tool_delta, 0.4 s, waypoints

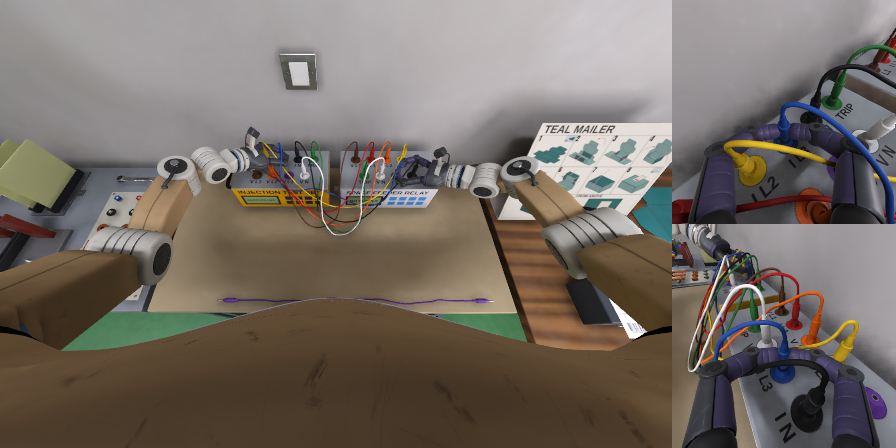R 182 529 459, -81 34 47, 50 0 87, 6, tips 0 -11 129, 0 11 130. L -171 532 528, 55 49 67, 77 1 -64, 6, tips 0 12 130, 0 -11 131. Base. Head 0 63. Camera 671, 0 89 45, 100 0 0

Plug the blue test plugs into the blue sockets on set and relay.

R500501499500500500494t500519486i500470476 L499500497499503499494t500479485i500531474 B500500500 E499499
